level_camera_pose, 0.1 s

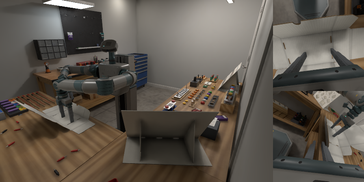R -601 513 1175, 51 52 -69, -56 -41 -72, 26. L -514 554 900, 0 100 -1, 82 0 -58, 108. Base. Camera 569, 0 36 93, 100 1 0
R350628544551552431444459428026 L372638475500600499582500442108 B500500500

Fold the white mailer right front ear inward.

R350629544551552432444460427026 L372643475500600500581500441109
